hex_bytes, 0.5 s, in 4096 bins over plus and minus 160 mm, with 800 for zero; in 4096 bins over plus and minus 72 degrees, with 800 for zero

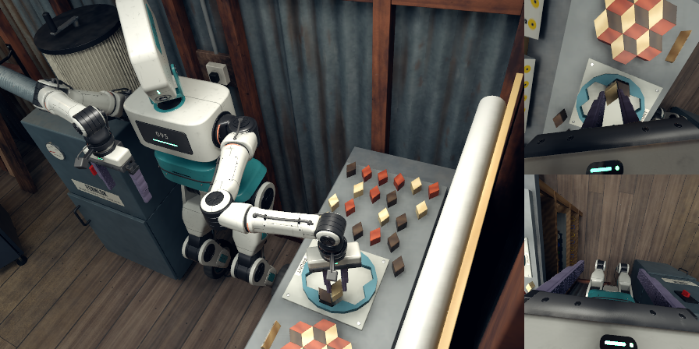R -535 898 864, 0 100 0, -88 0 47, 128. L 18 1114 628, 0 100 0, -100 0 -3, 30. Base. Camera 2073, -12 71 69, 99 16 0

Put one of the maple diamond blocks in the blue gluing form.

8008008008008008000007EF80C8F3800800800D6A800800800
